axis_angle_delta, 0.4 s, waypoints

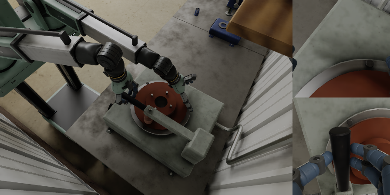R 676 -1 142, 14 8 -99, 0 100 8, 23, tips 0 -20 146, 12 20 147, -12 19 147. L 870 209 52, 53 30 -80, 50 -87 0, 126, tips 0 75 145, 12 -74 147, -12 -74 147. Camera 924 -267 784, -26 42 -87, 83 55 2

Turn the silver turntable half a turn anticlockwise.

right position: 0.0 0.0 -0.5; gripper: 0.3; thumb: 0.0 3.2 -1.6; index: 0.0 -2.7 -1.1; middle: 0.0 -2.4 -1.1
left position: 0.0 0.1 -1.0
